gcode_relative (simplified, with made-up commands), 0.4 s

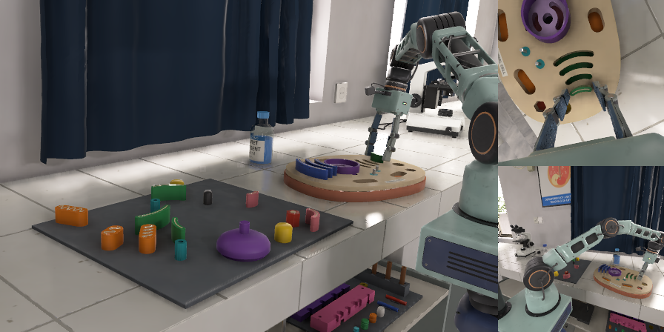R 491 -443 69, 5 20 -98, 96 -27 0, 57. Base. Camera -204 952 400, 63 -73 -25, -75 -66 5

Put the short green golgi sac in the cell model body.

G91 G1 X1.1 Y25.8 Z32.4 A-0.4 B0.2 C-0.6 S57.1
